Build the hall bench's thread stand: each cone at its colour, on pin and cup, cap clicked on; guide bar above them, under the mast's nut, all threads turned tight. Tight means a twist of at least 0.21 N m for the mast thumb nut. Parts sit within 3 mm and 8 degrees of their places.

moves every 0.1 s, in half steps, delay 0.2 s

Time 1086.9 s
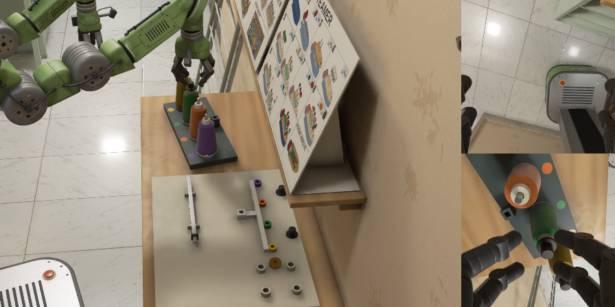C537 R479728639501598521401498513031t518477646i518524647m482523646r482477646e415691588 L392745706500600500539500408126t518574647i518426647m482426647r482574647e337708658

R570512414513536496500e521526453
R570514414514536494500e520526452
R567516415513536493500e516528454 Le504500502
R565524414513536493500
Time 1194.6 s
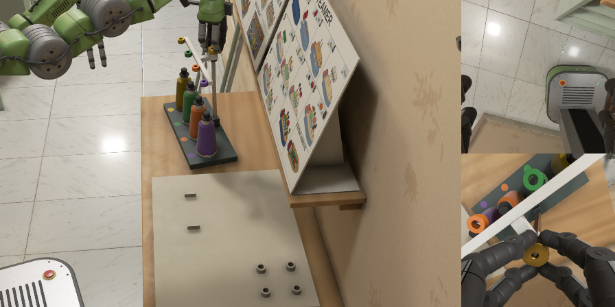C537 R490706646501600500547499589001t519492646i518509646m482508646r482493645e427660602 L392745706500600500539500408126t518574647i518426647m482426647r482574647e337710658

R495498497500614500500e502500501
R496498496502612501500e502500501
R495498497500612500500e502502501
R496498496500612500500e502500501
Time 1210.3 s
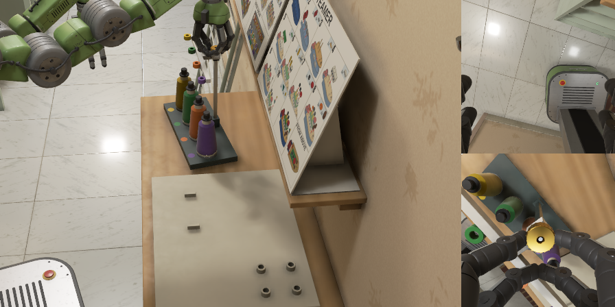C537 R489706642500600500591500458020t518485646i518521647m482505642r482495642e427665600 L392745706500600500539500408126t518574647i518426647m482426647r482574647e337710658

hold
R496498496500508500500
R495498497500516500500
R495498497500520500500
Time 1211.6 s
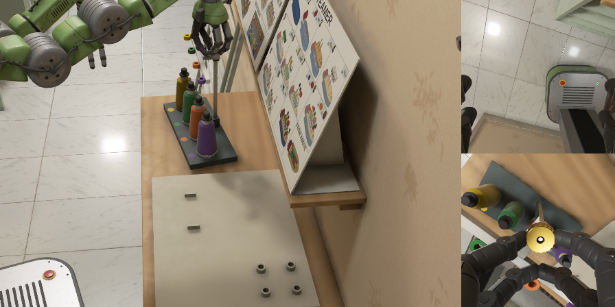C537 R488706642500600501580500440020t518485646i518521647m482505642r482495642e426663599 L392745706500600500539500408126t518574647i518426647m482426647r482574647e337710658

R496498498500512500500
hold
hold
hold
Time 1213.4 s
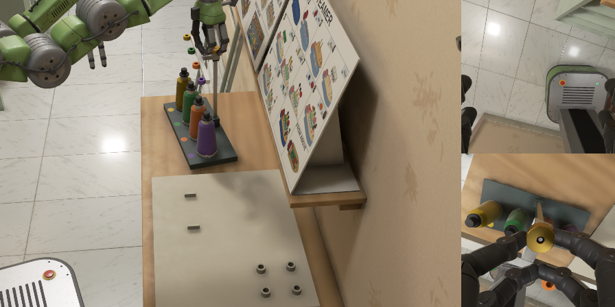C537 R487706643500600500558500418020t518485646i518521647m482505642r482495642e425661600 L392745706500600500539500408126t518574647i518426647m482426647r482574647e337710658

R497498496
R497498496500502500500
hold
hold
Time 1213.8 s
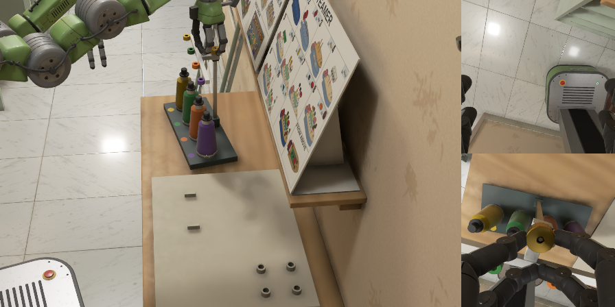C537 R487706643500600500553500415020t518485646i518521647m482505642r482495642e424660599 L392745706500600500539500408126t518574647i518426647m482426647r482574647e337710658

R496498498501512498500
R497498501501524498500
R496496503500530500500
R495496502500528500500
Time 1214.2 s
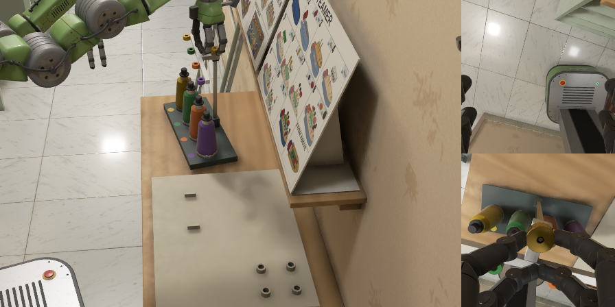C537 R487706644501600500547500412020t518485646i518521647m482505642r482495642e424660600 L392745706500600500539500408126t518574647i518426647m482426647r482574647e337710658

R496496498500518500500
hold
hold
R497498496501502498500t501535479i499449464
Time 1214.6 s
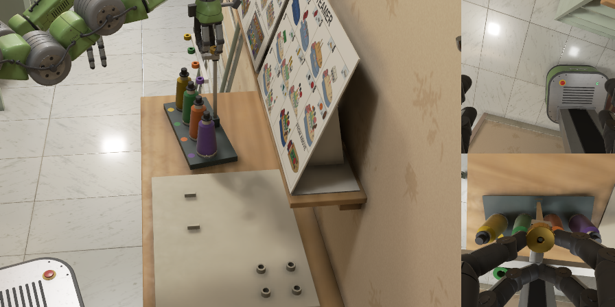C537 R486706645500600500533500406020t518485646i518521647m482505642r482495642e424658600 L392745706500600500539500408126t518574647i518426647m482426647r482574647e337710658

hold
hold
Rt501528486i499458476m500472481r500528481
Rt500510497i500484495m500489495r500511495
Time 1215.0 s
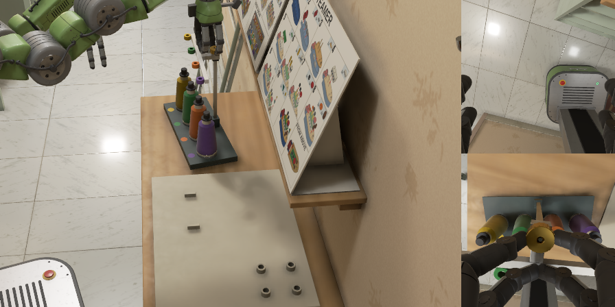C537 R486706645501600500533500406020t518485646i518521647m482505642r482495642e424658600 L392745706500600500539500408126t518574647i518426647m482426647r482574647e337710658

Rt500499500i500500501m500500501r500500501
Ri500501500m500501500r500499500
Rt500499499i500502499m500501499r500499499
Rt500499499i500502499m500501499r500499499
Rt500495499i500504499m500507500r500493500
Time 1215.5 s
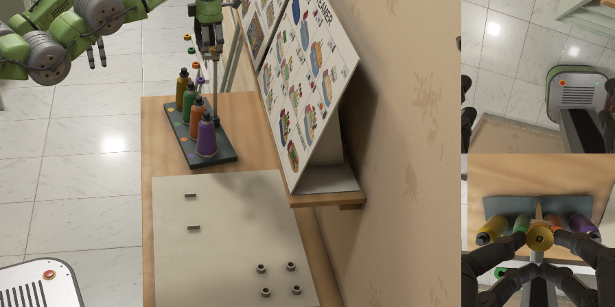C537 R486706644501600500533500405025t518482647i518523647m482507643r482493643e424658600 L392745706500600500539500408126t518574647i518426647m482426647r482574647e337710658

Rt500490500i500508500m500516503r500484503
Rt500492500i500506500m500516503r500484503
Rt500496500i500502500m500513502r500487502
Ri500498500m500507501r500493501
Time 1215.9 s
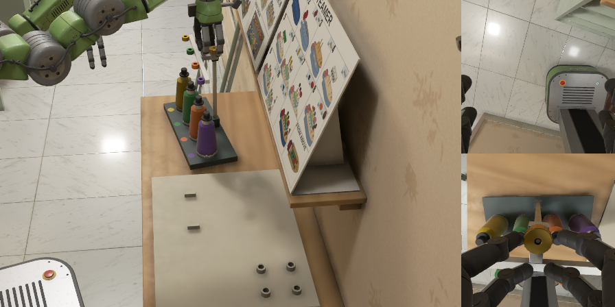C537 R486706644501600500532500405040t518473646i518529647m482520645r482481645e424658600 L392745706500600500539500408126t518574647i518426647m482426647r482574647e337710658

hold
hold
hold
R497498492500464500500r500499500
R498498486499428502500
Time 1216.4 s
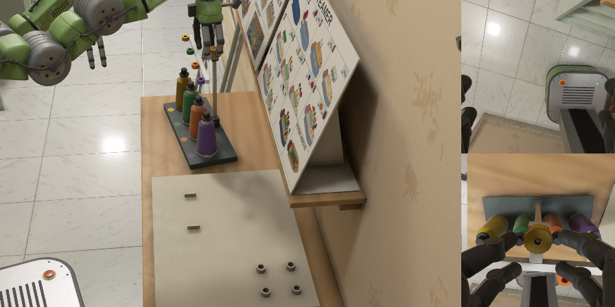C537 R486706644501600500532500405039t518473646i518528647m482526646r482474646e424658600 L392745706500600500539500408126t518574647i518426647m482426647r482574647e337710658

R502498483499410502500
R505500485500410500500
R508500488500408500500
R509500491500414500500t500502500i500497499m500498500r500502500
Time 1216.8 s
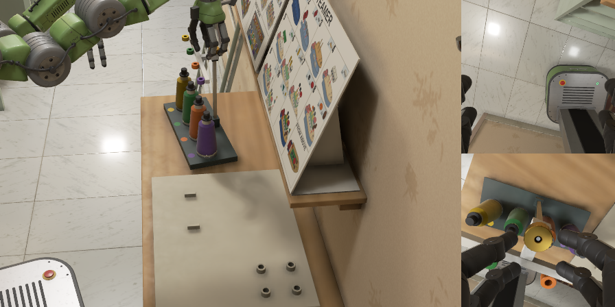C537 R487706642500600500573500432039t518473646i518527647m482526646r482473646e425661599 L392745706500600500539500408126t518574647i518426647m482426647r482574647e337710659

R506498492500446500500t500508500i500491500m500492500r500508500
Rt500511500i500488500m500489500r500511500
Rt500511500i500488500m500489500r500511500
Rt501506500i500495500m500495500r500505500
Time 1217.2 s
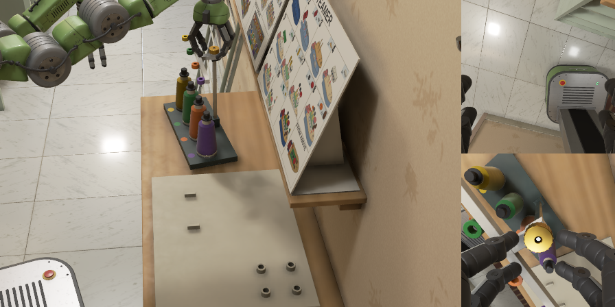C537 R489706641500600500597500474029t518478646i518523647m482522646r482477646e427663599 L392745706500600500539500408126t518574647i518426647m482426647r482574647e337710658

R496498498500500500500t501512495i500480491m500484493r500516493
Rt500525487i500462478m500469481r500531481
Rt500533479i500452465m500461470r500539470
R497498496i500453467m500470477r500531477
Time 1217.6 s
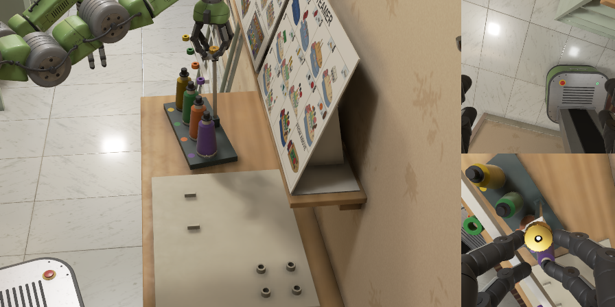C537 R489706641500600500597500474022t519481647i518519647m482508643r482492643e427662599 L392745706500600500539500408126t518574647i518426647m482426647r482574647e337710658

Rt500536479i500451466m500468477r500533477
Rr500532478
Rt500535480
hold
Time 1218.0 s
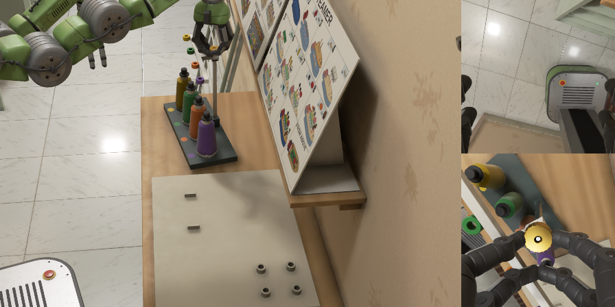C537 R489706641500600500597500474020t518483646i518519646m482505641r482495641e427663599 L392745706500600500539500408126t518574647i518426647m482426647r482574647e337710658

hold
R499496497
R502496496503502499500
R499496497503512499500
R495496497502524501500e502500501
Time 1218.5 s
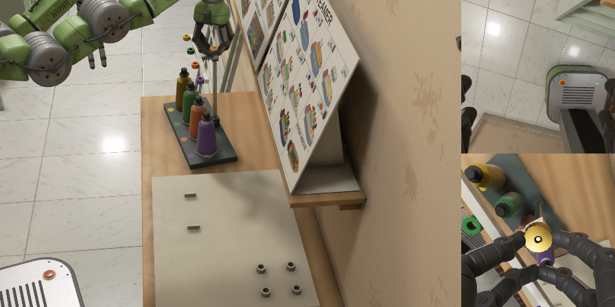C537 R489706641500600500597500474020t518483646i518519646m482505641r482495641e427663599 L392745706500600500539500408126t518574647i518426647m482426647r482574647e337710658

R492496498500528500500
R492496498500528500500
R495496497500518500500e502500501
hold
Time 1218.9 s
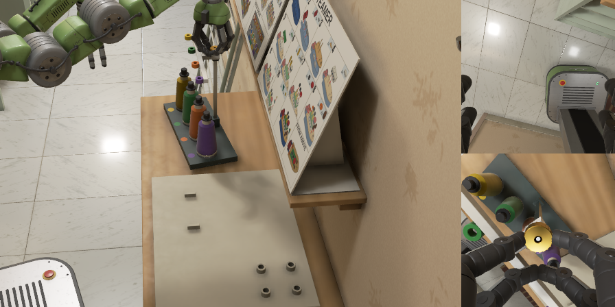C537 R489706642500600500591500458020t518483646i518519646m482505641r482495641e426662599 L392745706500600500539500408126t518574647i518426647m482426647r482574647e337710658

hold
hold
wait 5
R496494496501510498500
R493494496501518498500
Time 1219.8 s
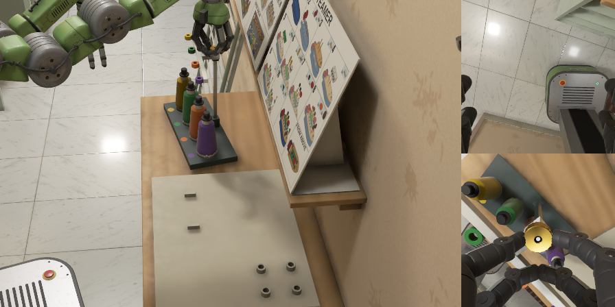C537 R489706642500600500589500455020t518483646i518519646m482505641r482495641e427663599 L392745706500600500539500408126t518574647i518426647m482426647r482574647e337710658

R493496496500522500500
R495496497500520500500e504498502
R496496496500514500500
R496496496
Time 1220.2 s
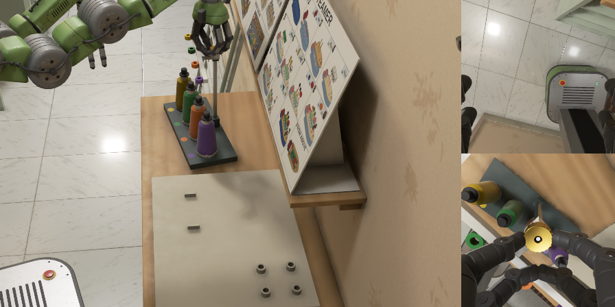C537 R488706642500600500584500445020t518483646i518519646m482505641r482495641e426662599 L392745706500600500539500408126t518574647i518426647m482426647r482574647e337710658

hold
hold
R496496496501508498500
R496496496501516498500
R495496497500520500500e502498501
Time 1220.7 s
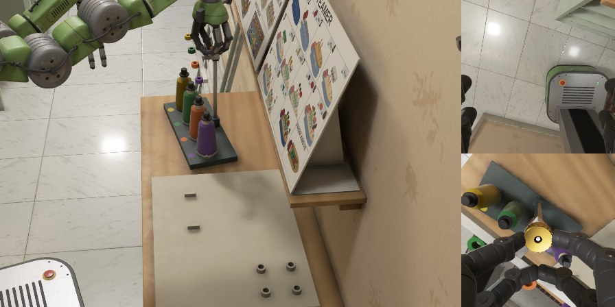C537 R488706642500600500582500442020t518483646i518519646m482505641r482495641e426663599 L392745706500600500539500408126t518574647i518426647m482426647r482574647e337710658

R495496497502520501500
R496496496502514501500
hold
hold
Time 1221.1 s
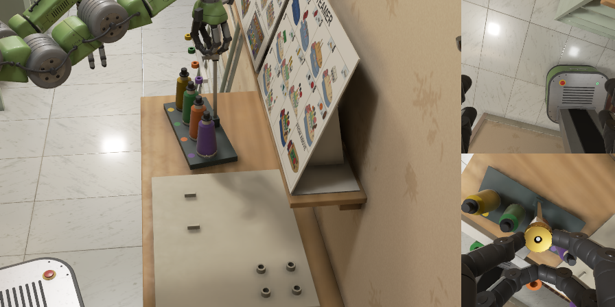C537 R488706642500600500574500433020t517483646i518519646m482505641r482495641e426662599 L392745706500600500539500408126t518574647i518426647m482426647r482574647e337710658

R497496496501502498500t501528486i500460477m500474484r500526484
Rt500510497i500485495m500490496r500510496
Rt500499500i500500501m500500501r500500501
Rt500499500i500501500m500501500r500499500
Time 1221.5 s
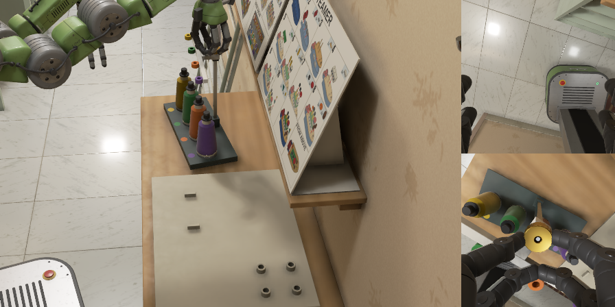C537 R488706642500600501573500432021t517482646i518519647m482505642r482495642e425663599 L392745706500600500539500408126t518574647i518426647m482426647r482574647e337710658

Rt500499499i500501499m500501499r500499499
Rt500499499i500502499m500501499r500499499
Rt501495499i500505499m500508500r500492500
Rt501491500i500507500m500515503r500486503
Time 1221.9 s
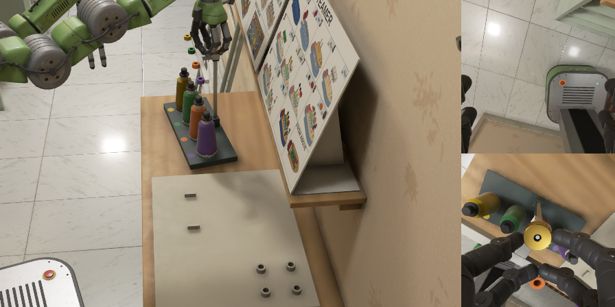C537 R488706642500600501573500431027t517479646i518521647m482507642r482493642e425662599 L392745706500600500539500408126t518574647i518426647m482426647r482574647e337710658

Rt501494501i500505500m500516504r500485504
Rt501498501i500502500m500512504r500488504
R496498496m500507502r500493502
Rt500501500r500496501
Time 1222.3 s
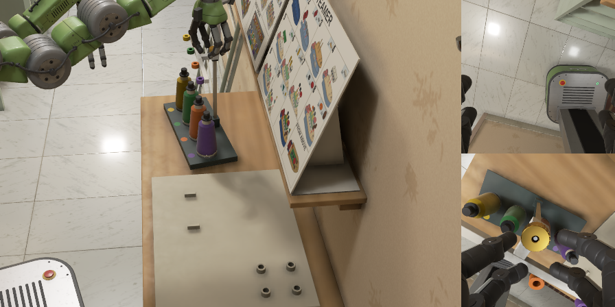C537 R488706642500600501573500431039t518472647i518527647m482523646r482478646e425662599 L392745706500600500539500408126t518574647i518426647m482426647r482574647e337710659

Rm500502500
Rr500498500
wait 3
R498500499
hold
hold
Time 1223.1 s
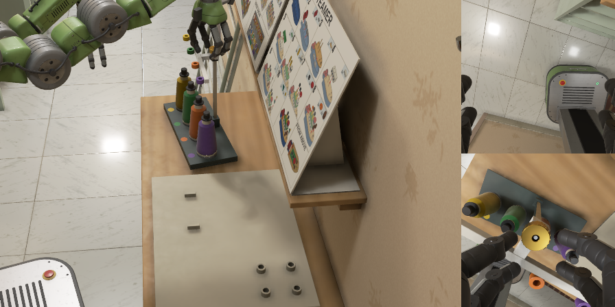C537 R487706642500600501573500431038t518473647i518527647m482526646r482473646e425662599 L392745706500600500539500408126t518574647i518426647m482426647r482574647e337710659

hold
R495500497
R494500499497500501500t500503500i500497500m500498500r500502500
Rt500508500i500492500m500492500r500508500
R496498498500500500500t500512500i500488500m500489500r500512500
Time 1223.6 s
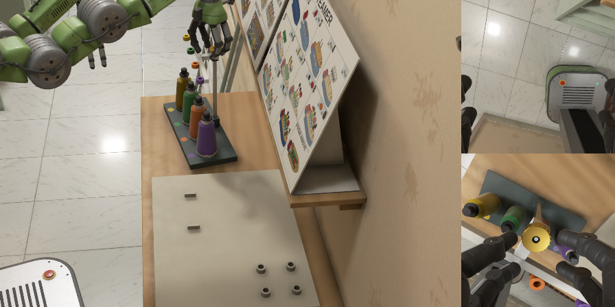C537 R487706642500600501573500431038t518473647i518527647m482526646r482473646e425662600 L392745706500600500539500408126t518574647i518426647m482426647r482574647e337710659

Rt500512500i500488500m500489500r500512500
Rt500503500i500497500m500495500r500505500
R497500496t500503497i500492496m500497498r500502498
Rt500507496i500486494m500494496r500506496
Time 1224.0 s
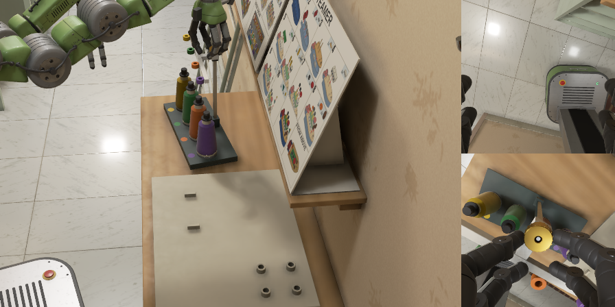C537 R487706643500600500573500431024t518481648i518521648m482516646r482484647e425662600 L392745706500600500539500408126t518574647i518426647m482426647r482574647e337710659

Rt500511495i500483493m500491495r500509495
Ri500485495
Rt500512496i500484494m500494498r500506498
Rm500497500r500503500
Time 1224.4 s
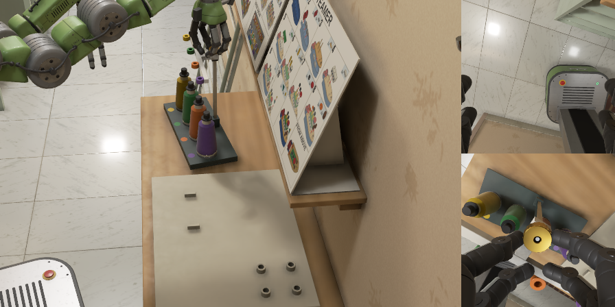C537 R487706643500600500573500431023t518481646i518519646m482509642r482491642e425662600 L392745706500600500539500408126t518574647i518426647m482426647r482574647e337710659

Rm500498500
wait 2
R502498496500494500500
R508498497500488500500
R508498497501486498500
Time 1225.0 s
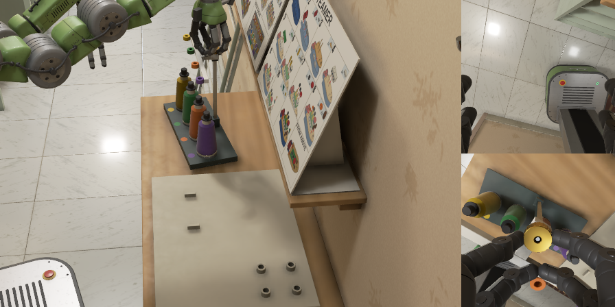C537 R487706643500600500574500433023t518481646i518519646m482507642r482493643e426662600 L392745706500600500539500408126t518574647i518426647m482426647r482574647e337710659

R506498496501486498500
R500498496500484500500e508510502 Le504498502
R496498494500482500500
R492498494
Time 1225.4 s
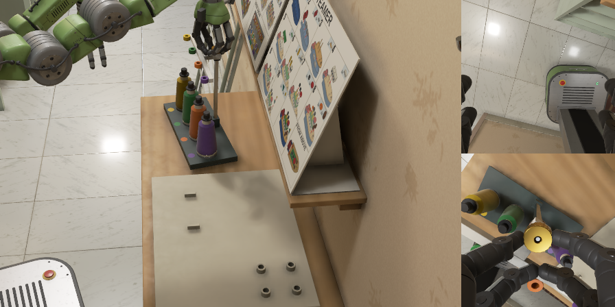C537 R489706643500600500581500441023t518481646i518519646m482507642r482493643e427663600 L392745706500600500539500408126t518574647i518426647m482426647r482574647e337710658

R492498494501494498500t500508497i500488496r500501499
R493498496500498500500t500503499i500496499m500499500
R495498497t500499500i500501500m500501500r500499500
Rt500499500i500501500m500502500r500499500
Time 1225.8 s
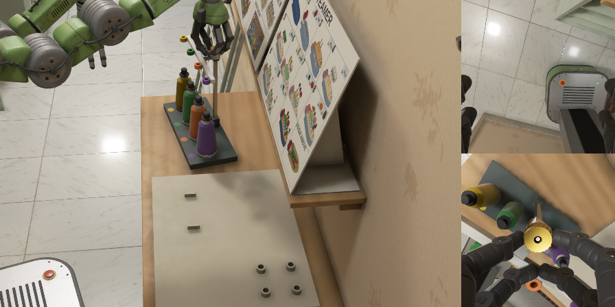C537 R488706642500600500584500446023t518481646i518520647m482507642r482493642e426664600 L392745706500600500539500408126t518574647i518426647m482426647r482574647e337710658

Rt500498500i500501500m500502500r500498501
Rt500498500i500502500m500503500r500497500
Rt500494500i500505500m500509502r500491502
Rt500494500i500506500m500514503r500486503
Rt500496500i500504500m500514503r500486503
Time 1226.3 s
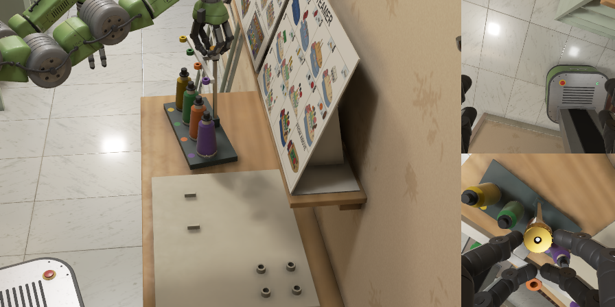C537 R488706642500600500584500446030t518477647i518523647m482511643r482489643e426664600 L392745706500600500539500408126t518574647i518426647m482426647r482574647e337710658

Rm500510502r500489502
Rm500506501
hold
hold
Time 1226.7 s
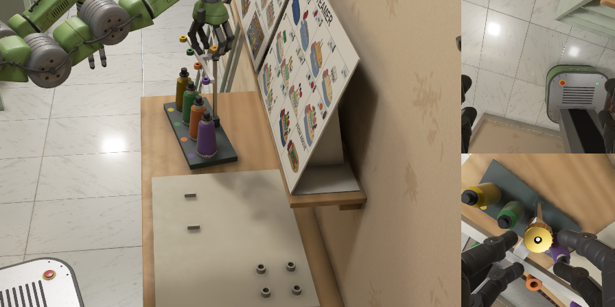C537 R488706642500600500584500446038t518473647i518527647m482525646r482475646e426664600 L392745706500600500539500408126t518574647i518426647m482426647r482574647e337710658

R497482496
R499466497501500498500
R500460500504500496500
R502468505506500492500
R502480510508502488500
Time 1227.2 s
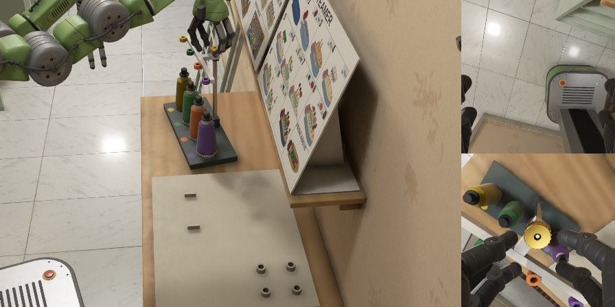C537 R489702642501600500584499446038t518473647i518527647m482526646r482474646e426661600 L392745706500600500539500408126t518574647i518426647m482426647r482574647e337710658

R498494513509502487500
R484504505510500485500
R468504497512500481500
R445496486513500482500e439562470
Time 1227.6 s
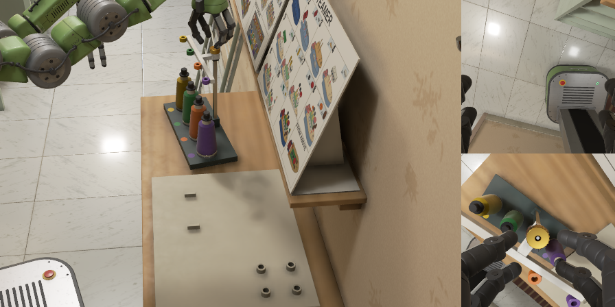C537 R489699645509599506583496445038t518473647i518527647m482526646r482474646e423666599 L392745706500600500539500408126t518574647i518426647m482426647r482574647e337710658

R425484476513500482500e424550460 Le504498502
R414472470511500483500
R416466471509498487500
R436468479505498494500
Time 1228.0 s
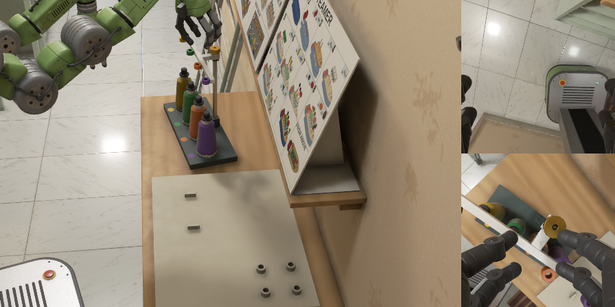C537 R478697643524596516582489444038t518473647i518527647m482526646r482474646e408679591 L392745706500600500539500408126t518574647i518426647m482426647r482574647e337710658

R459478488501500498500
R479488496
hold
hold
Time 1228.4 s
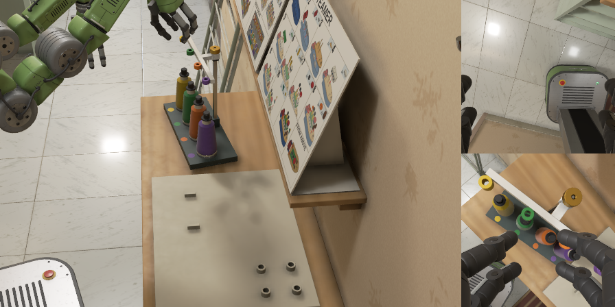C537 R466691639529594520582486444038t518473647i518527647m482526646r482474646e400679588 L392745705500600500539500408126t518574647i518426647m482426647r482574647e338710659

hold
hold
hold
hold
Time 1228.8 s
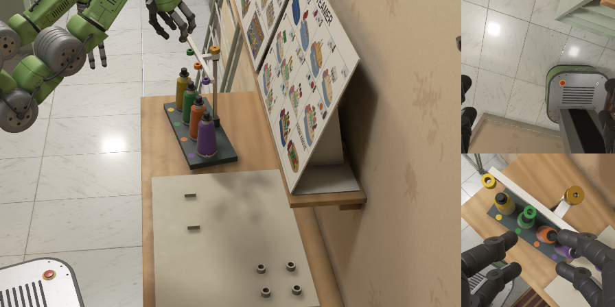C537 R466691639528594519582487444038t518473647i518527647m482526646r482474646e400679588 L392745706500600500539500408126t518574647i518426647m482426647r482574647e337710658

hold
hold
hold
hold
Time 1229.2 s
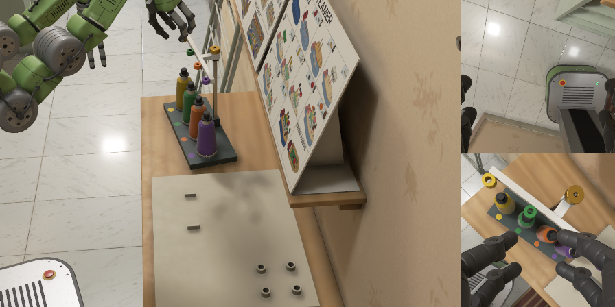C537 R466691639528594519582487444038t518473647i518527647m482526646r482474646e401679588 L392745706500600500539500408126t518574647i518426647m482426647r482574647e337710659

hold
hold
hold
hold
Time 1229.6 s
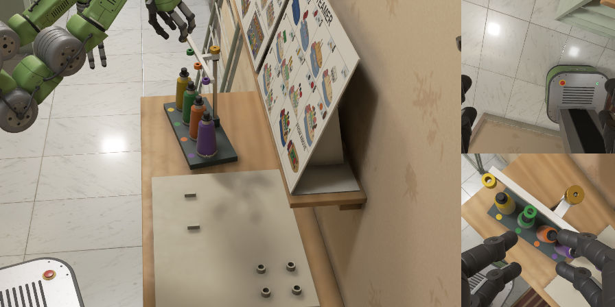C537 R466691639528594519582487444038t518473647i518527647m482526646r482474646e401679588 L392745706500600500539500408126t518574647i518426647m482426647r482574647e337710658

hold
hold
hold
hold
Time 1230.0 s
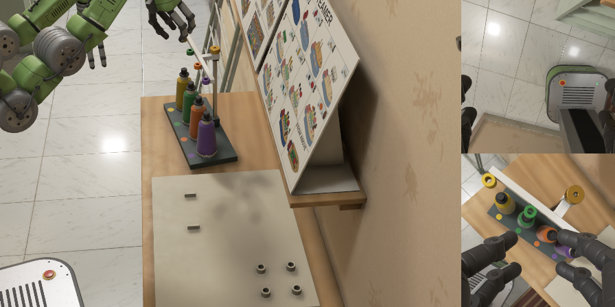C537 R466691639528594519582487444038t518473647i518527647m482526646r482474646e401679588 L392745706500600500539500408126t518574647i518426647m482426647r482574647e337710658

done
